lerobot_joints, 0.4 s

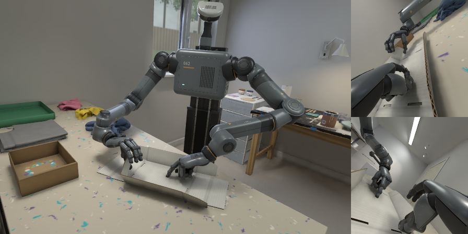R joints 15 31 -14 86 114 -55 -82, 576 -95 64, 27 68 -68, 23 64 73, 58, tips 17 8 124, 27 82 125, 6 85 124, -16 86 121. L joints 26 56 -56 112 61 -32 -11, 502 89 0, 9 -15 -98, -47 86 -18, 0, tips 35 -77 94, 30 -110 121, 6 -40 65, -13 -38 60. Torso joints 693. Base. Camera 1172 295 482, -89 -34 -31, -38 92 7
{"right_j1.pos": 15.2, "right_j2.pos": 31.3, "right_j3.pos": -14.5, "right_j4.pos": 86.2, "right_j5.pos": 114.2, "right_j6.pos": -55.0, "right_j7.pos": -82.3, "right_grip.pos": 61, "right_thumb_x.pos": 16.8, "right_thumb_y.pos": 8.3, "right_thumb_z.pos": 123.9, "right_index_x.pos": 26.7, "right_index_y.pos": 81.9, "right_index_z.pos": 124.7, "right_middle_x.pos": 5.6, "right_middle_y.pos": 84.8, "right_middle_z.pos": 124.4, "right_ring_x.pos": -16.1, "right_ring_y.pos": 85.8, "right_ring_z.pos": 120.7, "left_j1.pos": 25.7, "left_j2.pos": 56.3, "left_j3.pos": -56.0, "left_j4.pos": 111.5, "left_j5.pos": 60.6, "left_j6.pos": -31.6, "left_j7.pos": -11.0, "left_grip.pos": 0, "left_thumb_x.pos": 35.2, "left_thumb_y.pos": -77.3, "left_thumb_z.pos": 94.4, "left_index_x.pos": 29.5, "left_index_y.pos": -110.1, "left_index_z.pos": 120.5, "left_middle_x.pos": 5.6, "left_middle_y.pos": -40.2, "left_middle_z.pos": 64.7, "left_ring_x.pos": -13.1, "left_ring_y.pos": -38.0, "left_ring_z.pos": 59.5, "t1.pos": 693.1, "forward.pos": 0.0, "left.pos": 0.0, "turn_left.pos": 0.0}

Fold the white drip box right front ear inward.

{"right_j1.pos": 6.5, "right_j2.pos": 40.5, "right_j3.pos": -9.6, "right_j4.pos": 94.2, "right_j5.pos": 115.7, "right_j6.pos": -56.8, "right_j7.pos": -79.3, "right_grip.pos": 74, "right_thumb_x.pos": 16.8, "right_thumb_y.pos": 3.2, "right_thumb_z.pos": 123.9, "right_index_x.pos": 27.8, "right_index_y.pos": 90.1, "right_index_z.pos": 124.7, "right_middle_x.pos": 5.6, "right_middle_y.pos": 90.8, "right_middle_z.pos": 124.4, "right_ring_x.pos": -16.1, "right_ring_y.pos": 90.8, "right_ring_z.pos": 120.7, "left_j1.pos": 26.7, "left_j2.pos": 54.5, "left_j3.pos": -57.6, "left_j4.pos": 109.4, "left_j5.pos": 58.2, "left_j6.pos": -35.4, "left_j7.pos": -9.2, "left_grip.pos": 0, "left_thumb_x.pos": 35.2, "left_thumb_y.pos": -77.1, "left_thumb_z.pos": 94.5, "left_index_x.pos": 27.5, "left_index_y.pos": -88.9, "left_index_z.pos": 125.6, "left_middle_x.pos": 5.6, "left_middle_y.pos": -40.2, "left_middle_z.pos": 64.6, "left_ring_x.pos": -12.8, "left_ring_y.pos": -38.0, "left_ring_z.pos": 59.5, "t1.pos": 691.6, "forward.pos": 0.0, "left.pos": 0.0, "turn_left.pos": 0.0}
